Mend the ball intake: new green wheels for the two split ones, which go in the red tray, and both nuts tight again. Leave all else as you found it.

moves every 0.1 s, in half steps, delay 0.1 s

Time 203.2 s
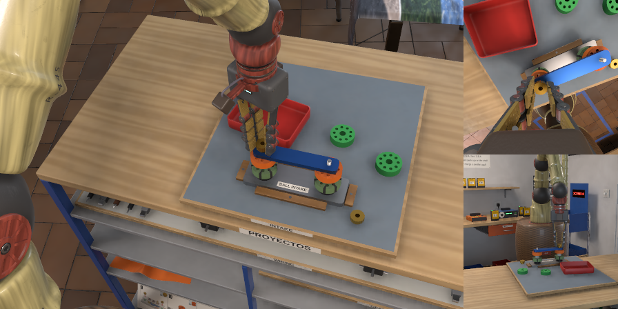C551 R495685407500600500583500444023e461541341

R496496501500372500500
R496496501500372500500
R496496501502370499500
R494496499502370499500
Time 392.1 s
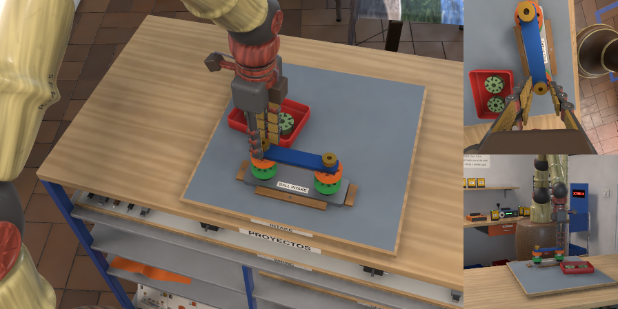C551 R495685407500600500464500407034e461542340

R500496497500372500500
R500498497500372500500
R500498497500372500500
R500498497500374500500
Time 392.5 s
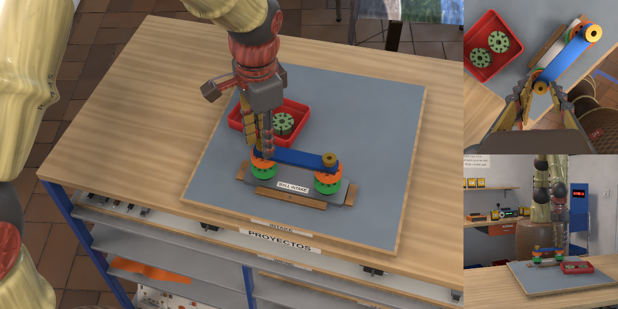C551 R495685407500600500551500414034e461542340

R500498497500374500500
R500496497500374500500
R500496497499372498500
R502496499499372498500
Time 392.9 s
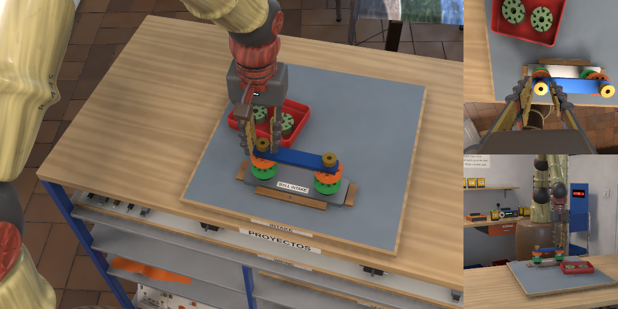C551 R495685407500600500599500485034e461542340

R500498497500372500500
R500498497500374500500
R500496497500374500500
R500496497500374500500
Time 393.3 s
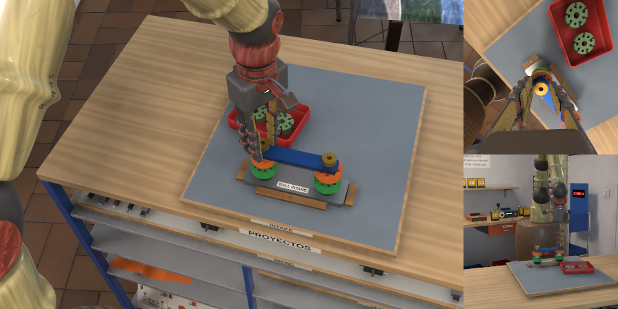C551 R495685407500600500573500568034e461542340

R500496497500372500500
R500498497500372500500
R502496499502374499485
R502496499500374500500
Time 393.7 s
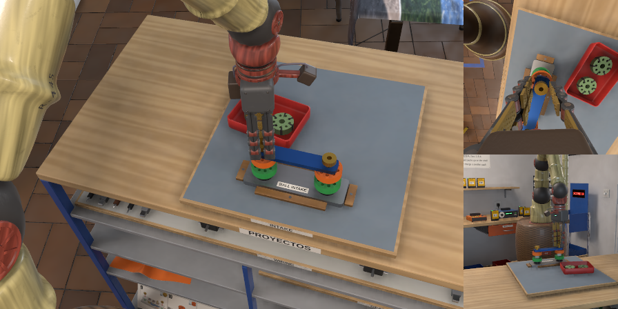C551 R495685407500600500493500600034e461542340

R500496497500382500500
R500498497500422500500
hold
R500496497500494500500
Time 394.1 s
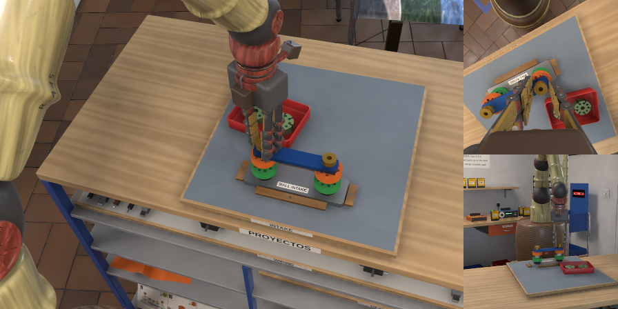C551 R495685407500600500426500567029e461542340

hold
hold
R499496496500500500493
hold
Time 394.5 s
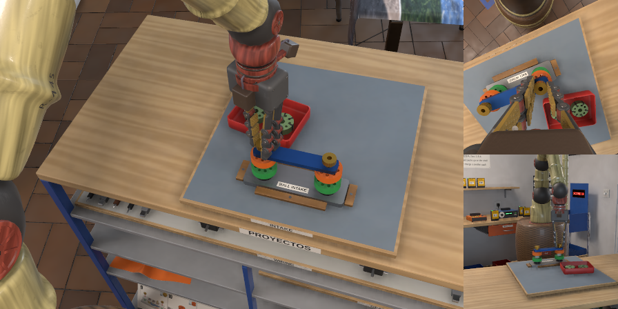C551 R495685407500600500424500565023e461542340

hold
R499496496500550500500
R499496496500600500500
R499496496501626502500
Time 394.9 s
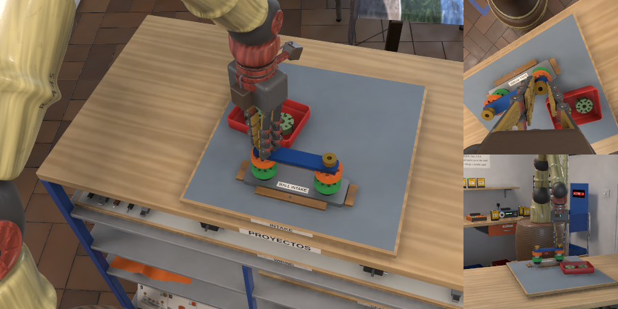C551 R495685407500600500439500579023e461542340

R499496496501628502500
R499496496501630502500
R499496496500630500500
R500496497500628500500
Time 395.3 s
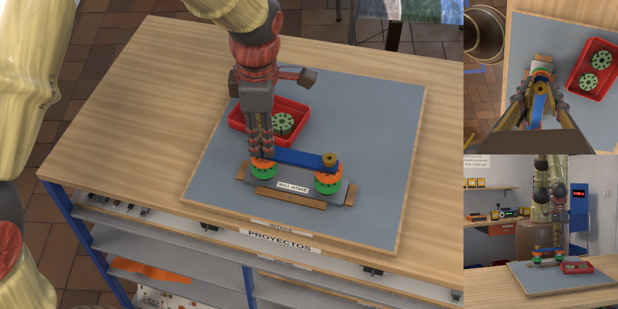C551 R495685407500600500524500597023e461542340

R500496497501628502500
R500496497501628502500
R499496498501628502500
R499496498500628500500
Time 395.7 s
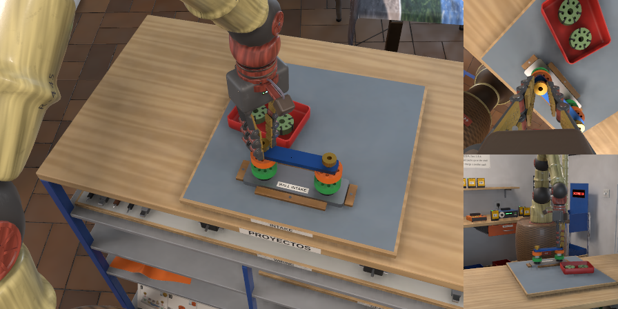C551 R495685407500600500591500542023e461542340

R499496498501626502500
R499496498501626502500
R499496498501628502500
R500496497501628502500
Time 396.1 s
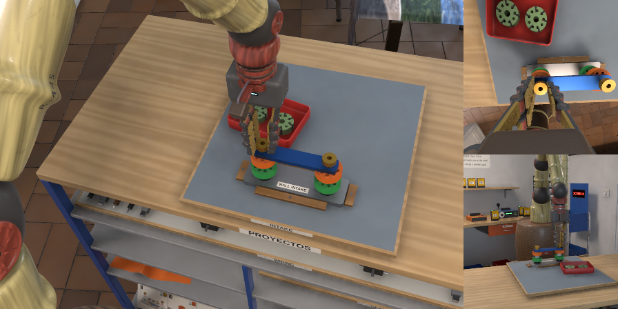C551 R495685407500600500590500456023e461542340

R500496497501628502500
R500496497503626500500
R500496497503626500500
R500496497503628500500
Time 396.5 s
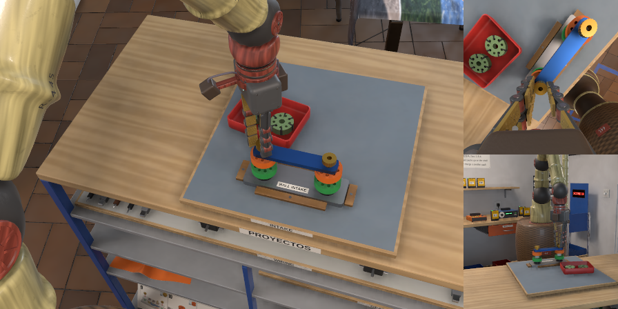C551 R495685407500600500522500402023e461542340

R502496499501628502500
R500496497501628502500
R500496497502626499500
R500496497500626500500
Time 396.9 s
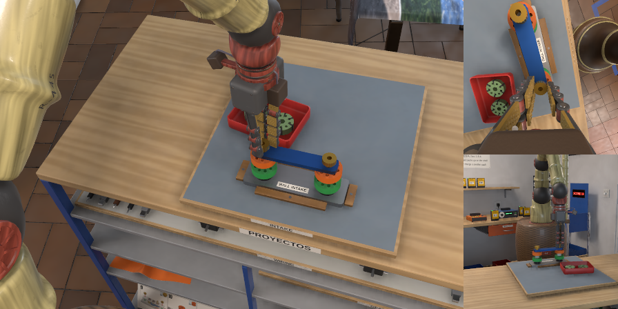C551 R495685407500600500437500422023e461542340

R500496497500628500510
R500496497500628500500
R500496497502618499500
R500496497502578499500
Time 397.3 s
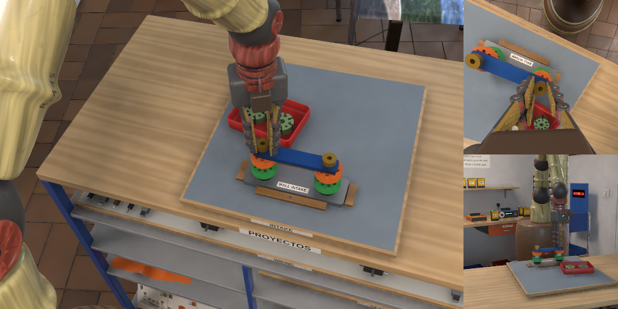C551 R495685407500600500400500500025e461542340

R500498497500524500500
R500498497500456500500
R500498497500406500500
R500496497500380500500
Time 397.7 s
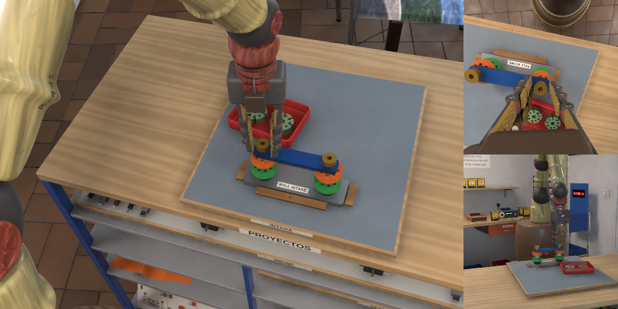C551 R495685407500600500400500502033e461542340

R500498497500376500500
R500498497500376500500
R500498497500376500500
R500496497500376500500
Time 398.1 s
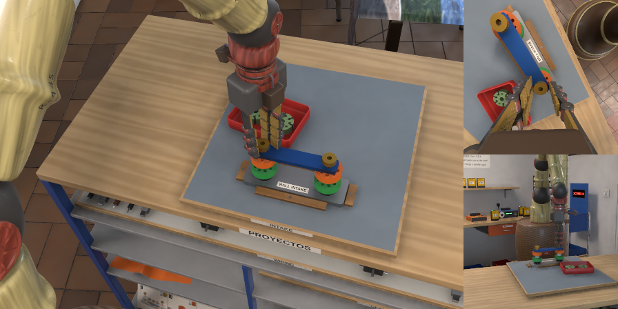C551 R494685407500600500434500425033e461542340

R500496497500376500500
R502496496499376498500
R502496496499376498500
R500496497500374500500
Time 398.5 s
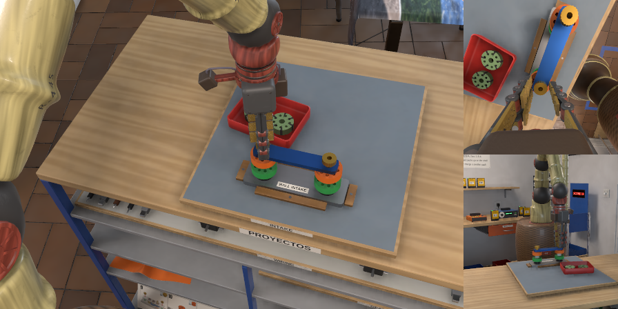C551 R495685407500600500515500401033e461542340

R500498497500374500500
R502498499500376500500
R500498497500376500500
R500496497500376500500
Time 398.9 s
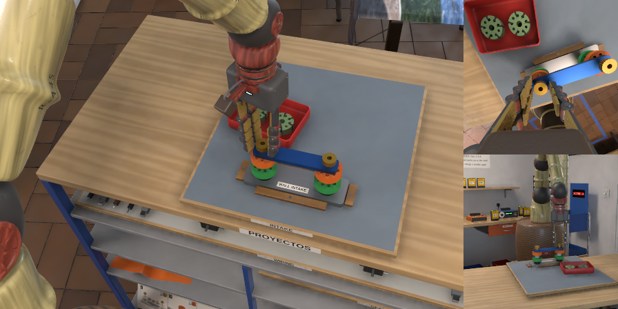C551 R495685407500600500586500449033e461542340

R500496497499376498500
R500496497499376498500
R499498498500376500482
R500498497500376500500
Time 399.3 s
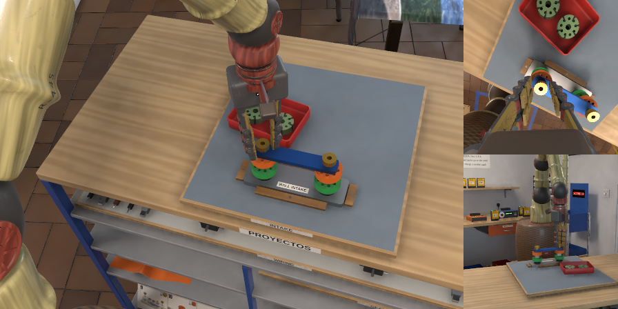C551 R495685407500600500594500533033e461542340

R502496499500384500500
R500496497500424500500
R500496497500468500500
hold
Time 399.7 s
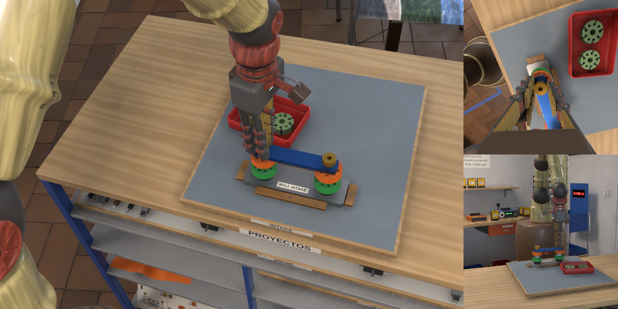C551 R495685407500600500554500584024e461542340

hold
hold
hold
R500498497500550500500
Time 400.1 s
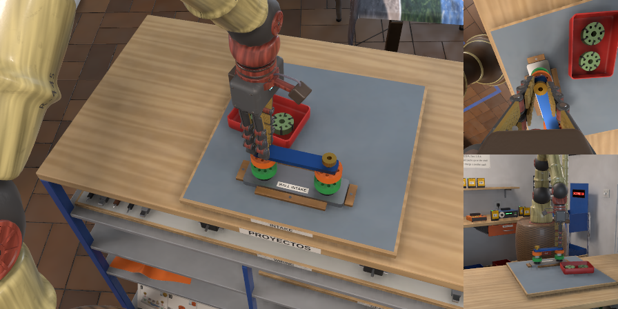C551 R495685407500600500553500585023e461542340

R500498497500600500500
R500498497501624502500
R500498497501626502500
R500498497500626500500
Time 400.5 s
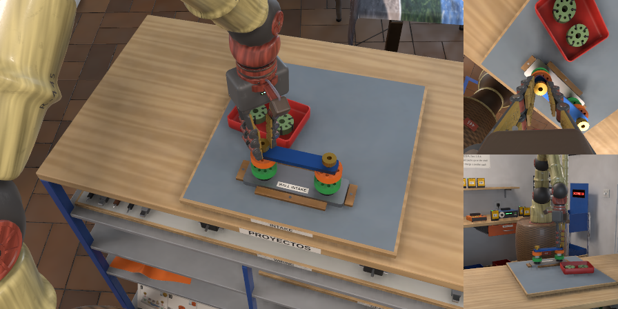C551 R495685407500600500594500534023e461542340

R500498497500626500490
R500498497500626500500
R500498497503628500500
R500498497503628500500
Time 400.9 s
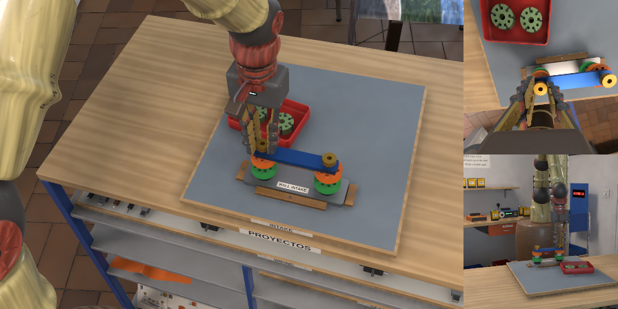C551 R495685407500600500586500449023e461542340

R499498498500626500500
R499498498501626502500
R499498498501626502500
R500498497501616502500
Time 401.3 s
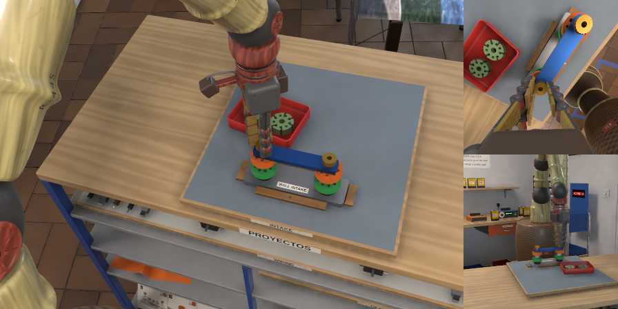C551 R495685407500600500514500401023e461542340

R500498497501604502500
R500498497503592500500
R502498499502582499500
R500498497500568500500
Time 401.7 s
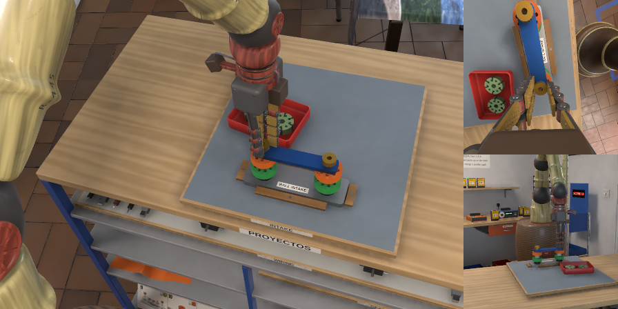C551 R495685407500600500447500415023e461542340

R500496497500556500500
R500496497500544500500
R502496496500532500500
R502496496500518500500
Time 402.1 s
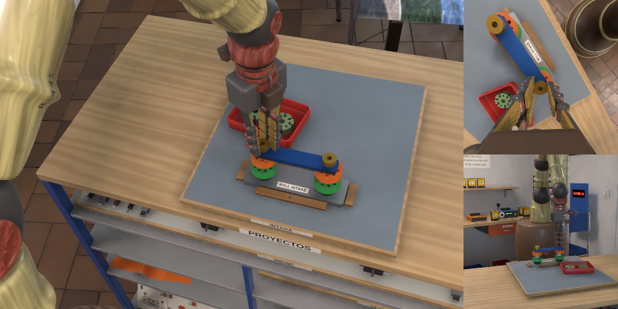C551 R494685407500600500421500439023e461542340

hold
hold
R500496497500518500500
R502496496500532500500
